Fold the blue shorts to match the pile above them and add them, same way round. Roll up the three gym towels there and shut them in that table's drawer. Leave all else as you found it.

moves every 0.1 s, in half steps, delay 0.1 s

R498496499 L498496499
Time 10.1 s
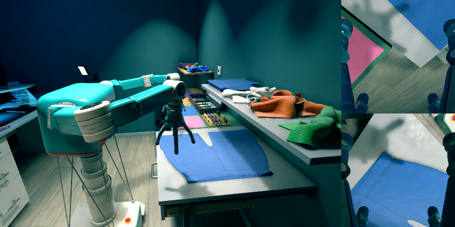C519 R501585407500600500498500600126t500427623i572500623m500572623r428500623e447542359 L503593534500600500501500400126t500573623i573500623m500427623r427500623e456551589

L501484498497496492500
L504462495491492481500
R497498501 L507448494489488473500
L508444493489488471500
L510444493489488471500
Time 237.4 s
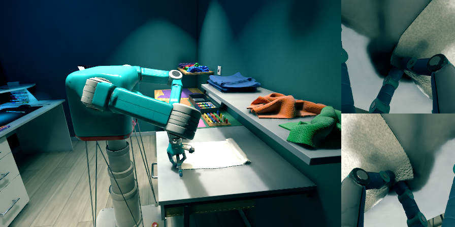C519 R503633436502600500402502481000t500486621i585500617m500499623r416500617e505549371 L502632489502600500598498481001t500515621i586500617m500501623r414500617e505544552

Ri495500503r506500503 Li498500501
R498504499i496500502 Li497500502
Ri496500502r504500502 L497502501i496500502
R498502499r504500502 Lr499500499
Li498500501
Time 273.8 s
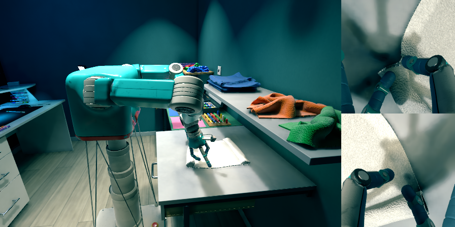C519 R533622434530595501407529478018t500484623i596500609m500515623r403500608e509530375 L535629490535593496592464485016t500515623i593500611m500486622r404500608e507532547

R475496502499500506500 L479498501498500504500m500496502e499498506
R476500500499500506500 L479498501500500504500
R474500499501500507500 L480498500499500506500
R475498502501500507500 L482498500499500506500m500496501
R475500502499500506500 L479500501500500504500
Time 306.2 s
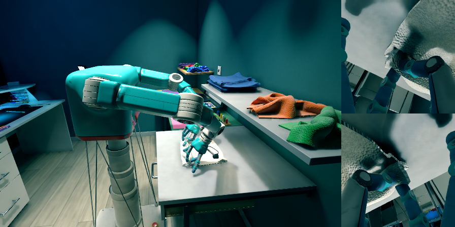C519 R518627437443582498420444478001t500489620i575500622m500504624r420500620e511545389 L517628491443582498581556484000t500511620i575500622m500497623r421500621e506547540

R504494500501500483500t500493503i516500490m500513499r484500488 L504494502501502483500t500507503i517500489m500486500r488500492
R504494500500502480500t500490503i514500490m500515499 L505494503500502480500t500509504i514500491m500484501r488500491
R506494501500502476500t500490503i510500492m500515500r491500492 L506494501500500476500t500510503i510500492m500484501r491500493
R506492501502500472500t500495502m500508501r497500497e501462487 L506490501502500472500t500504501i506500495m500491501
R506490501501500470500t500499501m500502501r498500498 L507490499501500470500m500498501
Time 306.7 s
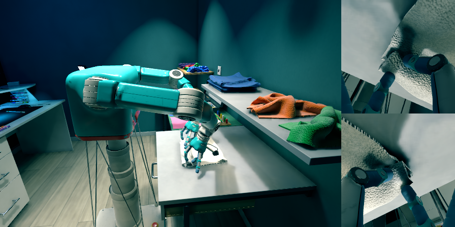C519 R520627437458591499411458479023t500481623i593500611m500517622r405500610e511540385 L519627492458591499589541483023t500519623i593500611m500483623r407500611e506541544

R507490499501500470500t500501500 L507490499501500470500t500499500
R504488500501500470500 L503488499501500470500t500496498m500504498r501500501e501450503
R502484501501500470500 L500484500501500470500t500499500m500501500r501500500
R500484500502500468500 L498484499499500469500
R498486499501500470500 L498486499500500471500
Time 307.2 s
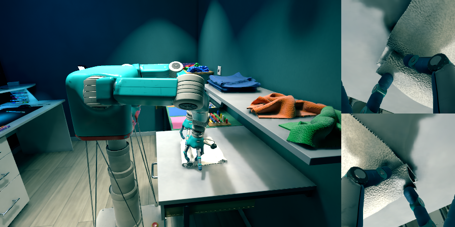C519 R523625437486599499403486479026t500480623i596500609m500520623r404500608e511529382 L521625492486599501598514484023t500518622i596500608m500482622r404500609e507528546

R497490501500500482500 L498490499500500482500r499500499
R497494501501500494500 L498494499
hold
Lr500500501
hold
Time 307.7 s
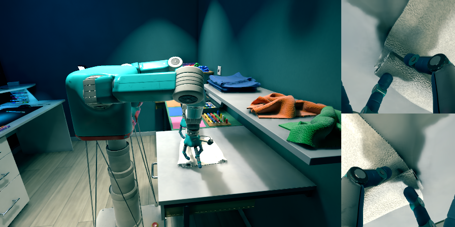C519 R523623437500600500402500478026t500480623i596500609m500519623r404500608e511524382 L521623492500600500599500483025t500519623i596500608m500481623r404500608e507522545

hold
hold
R479498501500500491500t500499500m500501500 L488496501502500490500t500501500m500499500
R461498504500500482500 L476496500502502481500t500502500
R452496504500500480500 L470496499500504480500
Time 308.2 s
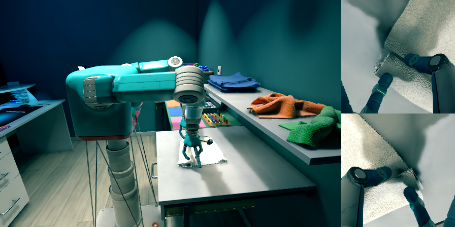C519 R521623437503600500402503478026t500480623i596500609m500520623r404500608e511524382 L521623492503600501599497484025t500519623i596500608m500481623r404500609e507521544

R452498504500500480500 L471496500500504480500
R454498505500500480500e504502515 L473496501500504480500
R456498504500500480500 L473498501500504480500
R471506504500500485500 L482508500500502485500e501506487
R488516501502500492500 L492516498500500491500e502514486
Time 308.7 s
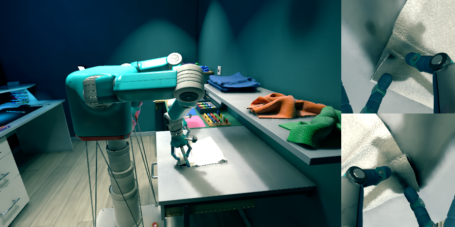C519 R510623438522598500405521478028t500479623i596500609m500520623r404500608e511524385 L514623492522598500596479480028t500521623i596500608m500480624r404500609e506517540

R498522499500500496500 L498520499500500496500
R500522500500500496500 L500522500500500496500
R497520501501500494500 L497522501500500496500
R498518499 L497518501500500496500
R498512499 L498510499500500496500m500499500
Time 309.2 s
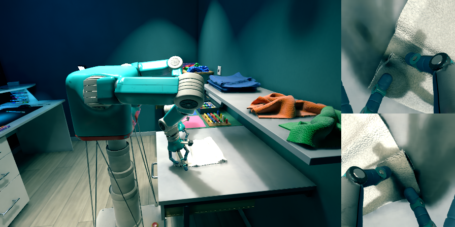C519 R508629439528596501406527478028t500479623i596500609m500520623r404500608e512531387 L513629492528596500594473480027t500521623i596500608m500480623r404500609e507522537

L500504500m500497501
Rm500503501 Lm500495502
hold
R500496500 L500500500499500502500m500494503
R499484502498500504500m500504502 L497486501499498506500m500493503
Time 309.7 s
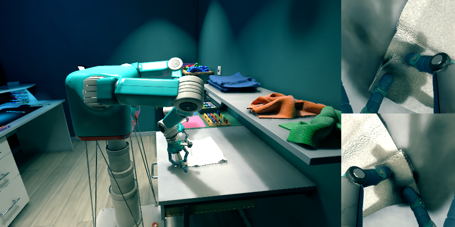C519 R508630438528596501406528478026t500479623i596500609m500519622r404500608e512532387 L513630492529596500594471480025t500521623i596500608m500483621r404500609e507523537

R497470501498500508500 L493472501499496511500m500492503
R490474502500500509500 L479476501499498511500m500493503e497476505
R481488502500500509500m500501500 L466490502500500509500m500497501e498490495
R478498501500500509500m500499500 L462498502500500509500m500502500
R479500501500500509500 L464502501500500509500m500503499
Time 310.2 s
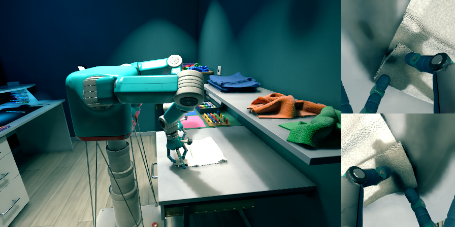C519 R505626439521598501405521478030t500479623i596500609m500522624r404500608e512528387 L508627492521598500596480481032t500521623i596500608m500476625r404500609e507519538

R487506500499500506500 L476508500499500506500
R494516499498500504500 L487516499500500504500m500502499
R496522498499502502500 L496520500
R497520501501502503500 L497520501499500502500
R497510501
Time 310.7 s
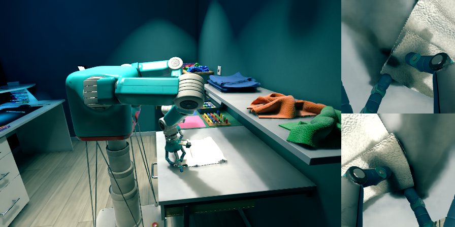C519 R503631439517599500404516479029t500479623i596500609m500521624r404500608e512530387 L503631492516599500597484481028t500521623i596500608m500479623r404500609e507523538

hold
L500504500
Lt500499500m500498501
Rt500505500m500495500 Lt500495500m500502501
R500500500t500506500m500494500 L499502502m500503501
Rm500494499 Lt500494500m500503501
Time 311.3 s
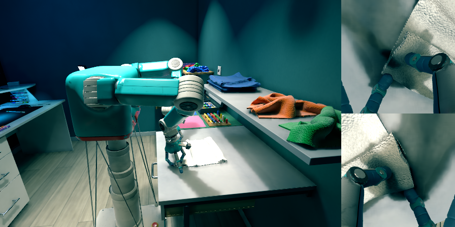C519 R503631439516599500404516479025t500481624i596500609m500519624r404500608e512532387 L503631492516599500597484481025t500520624i596500608m500482623r404500609e507524538

R498502499t500506499m500493499 L497502501t500500499m500504500
Rt500506499m500494499 Lm500505500
Rt500503500m500495500
R498500499t500500499m500494500 Lm500504500
Rm500494499 Lm500504500
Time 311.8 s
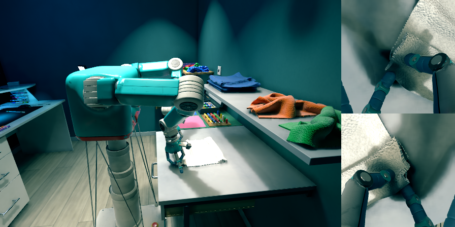C519 R503631439517599500404516479014t500485624i596500609m500512624r404500608e512532387 L503631492516599500597484481019t500520623i596500608m500487623r404500609e507524538

R498502499m500493499 Lm500504500
Rm500493499 Lm500504500
Rt500499500m500493500 Lm500505500
Rm500492501 Lm500505500
Rm500491500 Lm500505500
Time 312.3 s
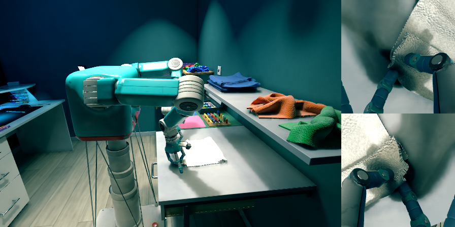C519 R503632439516599500404516479009t500483623i596500609m500506625r404500608e512532387 L503631492516599500597484481015t500520623i596500608m500492623r404500609e507524538

R500502500t500511495i498500502m500482487r502500502 Lt500500501m500506501
Rt500522487i496500503m500469469r505500504 Lm500507501
Rt500529480i495500504m500463455 Lt500499500m500507500
Ri495500504m500463458r505500504 Lt500487494i498500502m500518488r501500501
Rt500525483i495500504m500463459r505500504 Lt500476487i495500504m500532473r503500503
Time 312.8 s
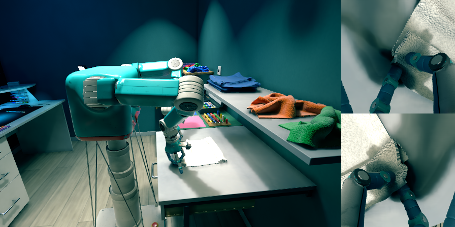C519 R503632439516599500404516479003t500487621i592500612m500503624r408500612e512532387 L503631492516599500597484481009t500521624i596500608m500498625r404500609e507524538

Ri495500504r505500504 Lt500470480m500538459r506500505
R498500499i494500504r506500504 L499500502i495500504m500537461r506500505
R498502499i494500504r506500504 Li495500504r506500504
Ri494500503r506500504 Li495500504r505500504
Ri494500503r506500503 L500502500t500474482i494500504r505500504
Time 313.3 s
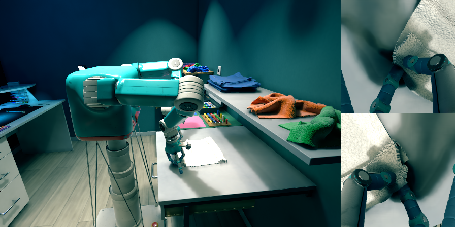C519 R503632439516599500404516479003t500488621i584500618m500504624r415500617e512532387 L503631492516599499597484481003t500517622i589500614m500501624r412500615e507524538

Ri494500503r505500503 Li494500504r506500504
Ri495500503 Li494500504r503500502
Ri496500502r504500502 Li494500503
R498502499r502500501 Lr501500501
Li497500502
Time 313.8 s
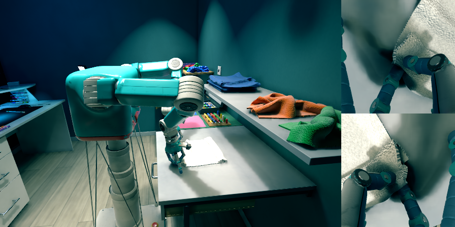C519 R503632439517599501404516479003t500488621i576500622m500504624r422500621e512532387 L503631492516599500597484481003t500517622i580500620m500501624r416500618e507524538

Rr501500500 Li496500502r501500500
Lr499500499
Rr502500501 L499502502i499500500
Rr503500501 Li499500500
Li499500500
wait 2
R483498499499498502500 L479498501501498503500
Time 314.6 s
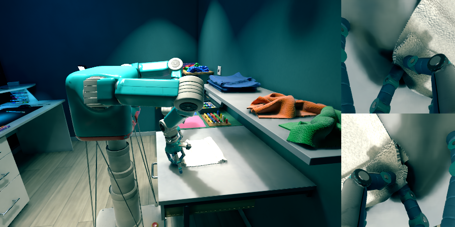C519 R503632439517599501404516479003t500488621i576500622m500504624r424500621e512532387 L503631492516599499597484481003t500517622i575500622m500501624r419500620e507524538

R468492498498498504500 L457496502503494504500
R461490497498498504500 L448494502503494504500
R464488496500496504500 L453492500500494504500e501500494
R482486496499498511500 L475488502499496511500e501490498
R504484497499500517500 L499484502500500515500
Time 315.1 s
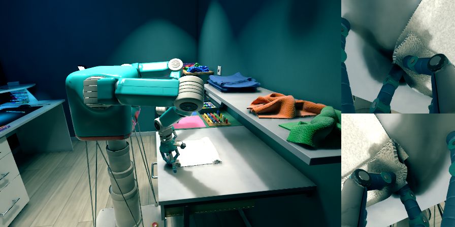C519 R495630438513599501404512476003t500488621i576500622m500504624r425500622e512532387 L493630492512599501598488485003t500517622i575500622m500501624r419500620e507525538

R513484500499500517500 L512484503500500518500
R513484500498500519500 L514484502500500520500
R519484498498500523500 L520484500499500522500
R522488499499500526500 L524486500499498526500
R524490500498500528500 L526490501498498528500
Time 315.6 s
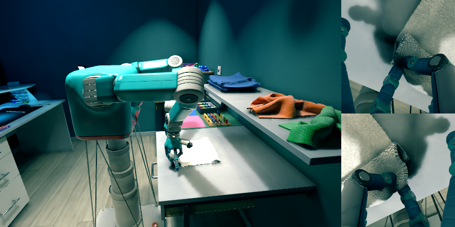C519 R499626438493600499403493476002t500489620i576500622m500504624r425500622e512525386 L497626493493600501599507485003t500516621i575500622m500500624r419500620e507520541

R527490499497500530500 L526492501497500530500
R527492499499500530500 L526494501499502530500t500475483m500537460
R527496499499500530500t500522484 L529496500499500530500
R527498499499500530500 L529498500500500529500
R529498500497500530500 L528498502498500528500
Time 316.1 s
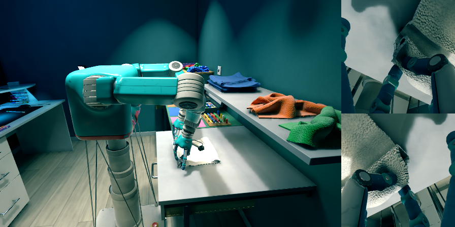C519 R506625438466594498409466477002t500489620i576500622m500505625r425500622e511529384 L504625493465594499593534486002t500515621i575500622m500500624r419500620e507529548

R529500500498500528500 L529500500498500528500t500476484
R526502501499500526500 L529504500499500526500
R527504499500500524500 L526504501500502524500
R527504499498498523500 L526504501499502522500
R524506500498498519500 L526506501500500518500
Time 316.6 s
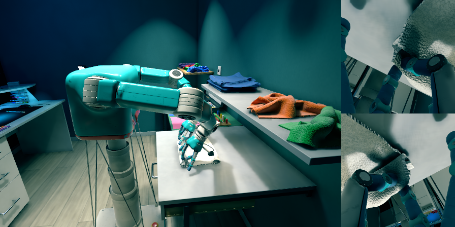C519 R514626438443582497420444477002t500490620i576500622m500505625r425500622e511541388 L511625493442582498581557484002t500514620i575500622m500499624r419500620e506542545

R522506499499500513500e502528534 L524506500500500513500
R522506499499500511500e498520532 L524506500499500511500
R522506499500500509500 L521508503500500509500
L512504503m500539459
R503500499499500502500
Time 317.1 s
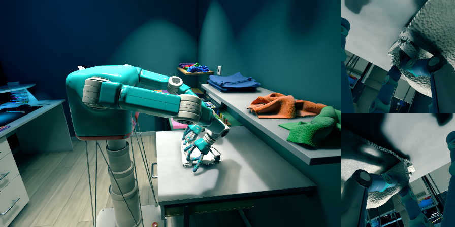C519 R520627438433574497428434477002t500490619i576500622m500505625r425500622e511549397 L517627493433574497573566484002t500513620i575500622m500498625r419500620e504552535

hold
hold
R503498499500502487500m500461459 L504500500501498487500t500478485m500539460
R507496499500502476500t500514491i505500498m500470472r495500498 L511500501503498475500t500484490i506500498m500529473
R509494500500502471500t500501500i514500492m500494491r486500492 L513498501501500470500t500496499i514500492m500504492r491500494
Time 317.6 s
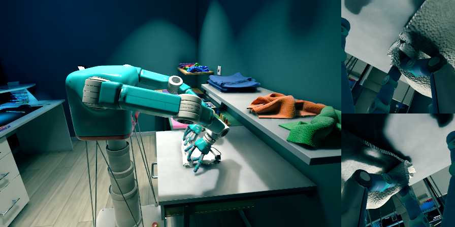C519 R521627438438578497424439478002t500490619i576500622m500505625r424500622e511548397 L518627492437577497577562484002t500513620i575500622m500498625r419500620e505551535

R511496501501502470500t500491503i516500490m500512498r484500490 L513498500501500470500t500506502i515500491m500484498r486500489
R513496501502502468500t500489504i514500490m500514498r484500489 L513498500503500466500t500508503m500482498r487500490
R513494500501500465500t500489504i509500493m500514500r488500491e502454481 L513494500502500463500t500509503i510500492m500483499
R513492500502500463500t500495502i506500495m500509501r494500495e502452486 L513492500502500463500t500504502m500487500
R513490501502500463500t500499500m500503501e501454487 L513492500502500463500m500495501e502448510
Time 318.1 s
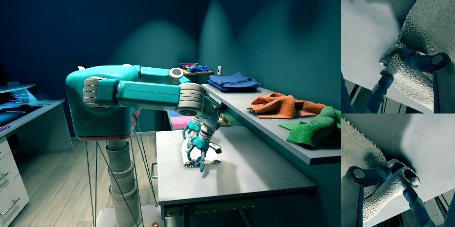C519 R525627438464593498409465478027t500479623i594500610m500520622r404500609e512537390 L523627492464593499592536485028t500521623i593500611m500480622r407500612e507540543

R511492501502500463500e500458491 L512492499502500463500t500498499m500501500r497500497e501444503
R510490498502500463500m500499500e500458500 L509488500502500463500t500490495i498500502m500514495r499500499
R509490500501500465500t500501500m500499500 L509488500502500463500t500483491i496500504m500524488r501500501
R506488501502500463500r500500501 L507488499500500462500t500482490i495500504m500526485r503500503
R496478498502500463500 L494478499501500465500t500509504i502500499m500492505r497500497
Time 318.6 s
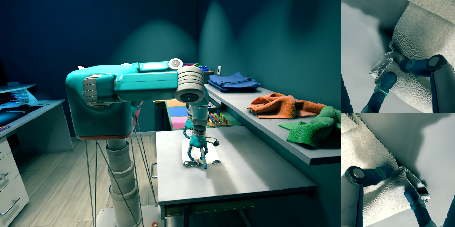C519 R529625439498600499403498478028t500479623i596500608m500521623r403500608e512525388 L527626492498600500599502485002t500508617i594500611m500493616r408500612e507525542

R481466498501500465500 L480466500500500467500
R465474499501500474500 L465474499501500474500r495500495
R455490501501502483500r499500499 L454490499501500483500
R455498501501502487500e500500509 L453498500501498487500t500501500m500497501
R453498500501500489500e501506507 L453498502501498489500
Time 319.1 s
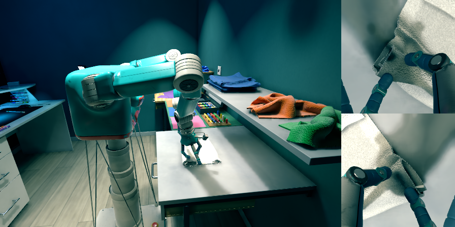C519 R522621438523597501405522478027t500480623i596500608m500521623r405500610e511516389 L520621492523597501596478484026t500520623i596500609m500481623r405500609e505511535

R452496499499500488500 L451498501501500489500r500500501
R454498499501500487500 L454496499501500489500e500506485
R471498500502500492500 L472498498499500493500r500500501
hold
L497498501
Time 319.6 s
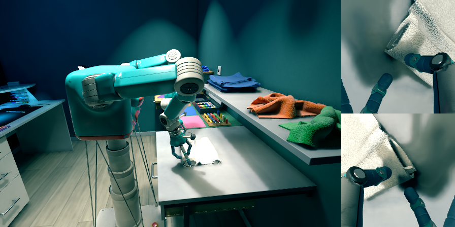C519 R512621438532595501408531478027t500480623i596500608m500521623r405500610e512519390 L511621492531595500594469485026t500520623i596500609m500480623r404500609e505511533

Lr499500499
L498498499
hold
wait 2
R491508505499500502500 L499506502502502501500
R485518508500502504500 L500516504503504504500
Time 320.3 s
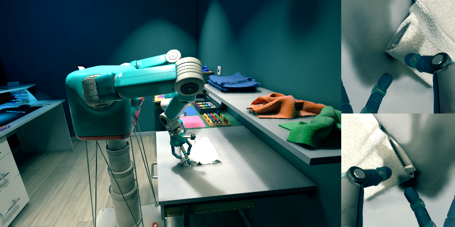C519 R512621438531595501407531478027t500480623i596500608m500521623r405500610e512519390 L511621492531595500594469485026t500520623i596500609m500480623r405500610e505512533

R482522509499502506500 L500522504500504504500
R483522508499502506500 L502520505500504504500
R493522506499500506500 L507518503500502504500
R506520501500500504500 L509518500499500506500
R512518499499500506500 L512518499499500506500e501512489
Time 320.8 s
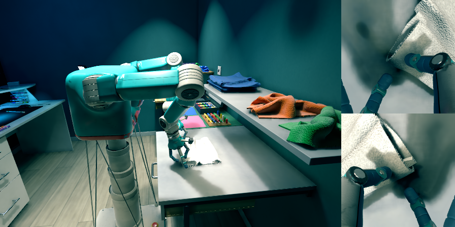C519 R509627441526596500406526479027t500480623i596500608m500521623r405500610e513524393 L511627493527596501595474482026t500520623i596500609m500480623r405500610e506516534

R511516501501500507500 L511518501499500506500e501512489
R506510501 L506510501t500500501e501506498
Le501506503
Lt500501501
Rt500498501 Lt500502501
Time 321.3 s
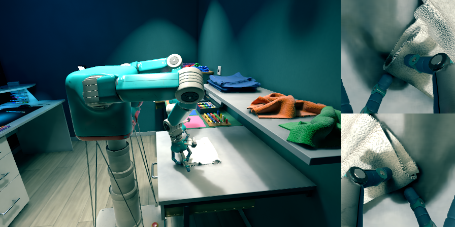C519 R511631441523597501405522479026t500481623i596500608m500521623r405500610e513526393 L514631493523597500596477482025t500519622i596500609m500480623r405500610e506518533

Rt500503501m500496500r499500499 L497500501502500501500t500497501m500504500
Rt500504500m500495500 Lm500505500
Rt500505500m500495500 Lt500496500m500505500
Rt500505500m500495500 L497502501t500499500m500505500
Rt500505500m500495500 Lm500505500
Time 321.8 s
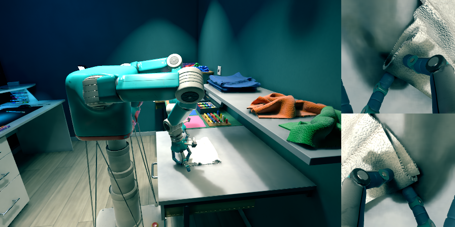C519 R512631441523597501405522479019t500484623i596500608m500517623r405500610e513526393 L514630493523597501596477482019t500517623i596500609m500484623r405500610e506518532

Rt500501500m500495500 Lm500506500
Rt500499500m500494500 Lm500506500
Rm500493499 Lm500507499
Rm500493499 Lm500508499
R498502499m500492499 Lm500509498
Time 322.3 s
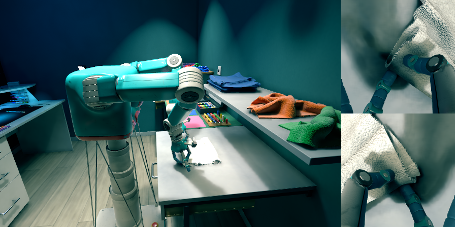C519 R512631441523597501405522479013t500485623i596500608m500512624r405500610e513526393 L514630493523597501596477482016t500518624i596500609m500488625r405500610e506518532

Rm500492499 Lm500511500
Rm500490501 Lt500499499m500511499
R500500500t500508497i499500501m500487493 Lt500493497m500517494r499500499
Rt500520489i497500503m500471476r501500501 Lt500482491i496500503m500527478r501500501
Rt500529481i495500504m500462459r504500503 Lt500473483i495500504m500536461r504500503
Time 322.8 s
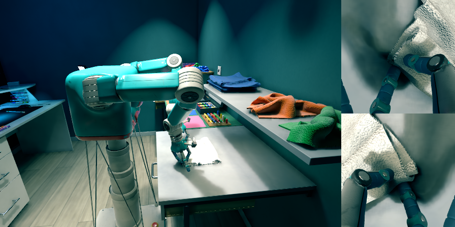C519 R511631441523597501405522479009t500484624i596500608m500506627r405500610e513526393 L514630493523597501596477482009t500518623i596500609m500496627r405500610e506518532

Rt500529479i495500504m500461458r506500505 L500502500t500472480i495500504m500536456r506500505
R498502499i495500504r506500504 Lt500474482i495500504m500537459r506500504
Ri495500504m500461459r505500504 Li495500504r505500504
Ri494500504r505500504 Li494500504r506500504
Ri494500504r506500504 L497502501i494500504r506500504
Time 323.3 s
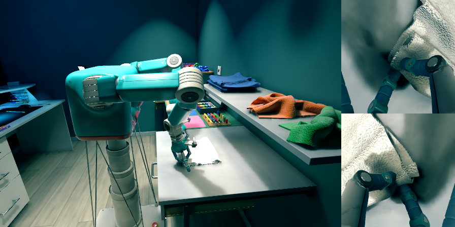C519 R512631441523597501405522479004t500488622i590500614m500505624r412500615e513526393 L514631493523597501596478482003t500513621i589500614m500497624r411500615e506518532

Ri494500504r503500502 Li494500504r504500503
R496502498i494500503 Li494500503r504500502
Ri494500503r501500500 Li494500503
Li495500503r501500501
Ri495500502r502500501 Li495500502r504500502
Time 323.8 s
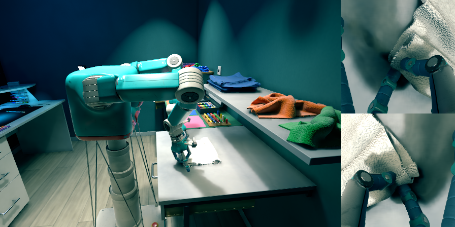C519 R512631441523597501405523479004t500488622i580500620m500505624r417500619e513526393 L514631493523597501596477482003t500513621i580500620m500497624r417500619e506518532

Rr504500502 Lr503500502
Lr501500500
Lr501500500
Rr503500501
Lr504500502
Rr503500501 Lr504500502
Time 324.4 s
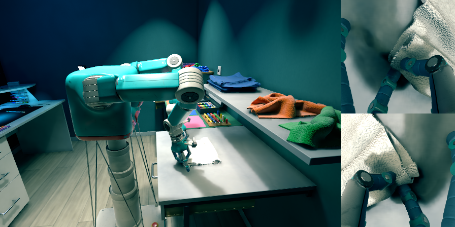C519 R512631441523597501405523479004t500488622i575500621m500505624r423500621e513526393 L514631493523597501596477482003t500513621i575500622m500497624r420500620e506518532

R495502497499500502500 L493502501r504500502
R478500496498498504500 L471500500500498504500
R458496496498498508500 L446498501498496508500r503500501
R449496496498498508500 L435496503500496509500e501506503
R448494498498498508500 L433496502500496509500e501504498
R449494496498496508500 L433496502500496509500e501506498
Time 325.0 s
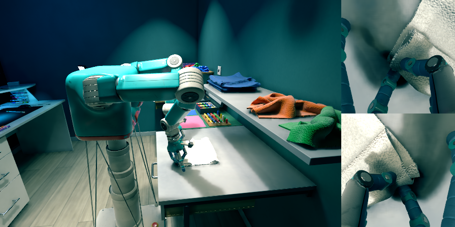C519 R505631440519598501404519478003t500489622i575500621m500505624r424500622e513527393 L505630493519598501597481483003t500513621i575500622m500497624r424500621e506519533

R453494496498496510500 L439494502499496511500e500508500
R475488497498498514500 L465490504500496513500e500490504
R499484497499500517500t500526481 L496484505500498518500e496476503
R513482495499500517500 L511482505500500518500t500476483e496470505
R515482496498500519500 L514482504498500519500e496474509
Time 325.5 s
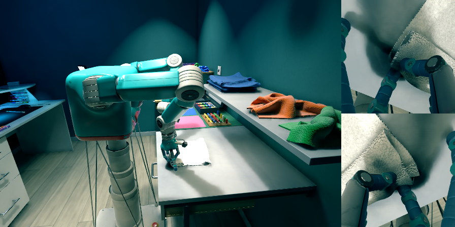C519 R497629440508600500403507475003t500489621i575500621m500505625r425500622e513524393 L494629493507600501599493486002t500512621i575500622m500497624r424500622e506517533

R520484496498500523500 L521484503499498522500e499488517
R526488497496500527500 L525486503499498526500
R529488498497500530500 L528488502500500529500
R529488500497500530500 L527490504499500530500
R529492498497500530500 L527492504499500530500
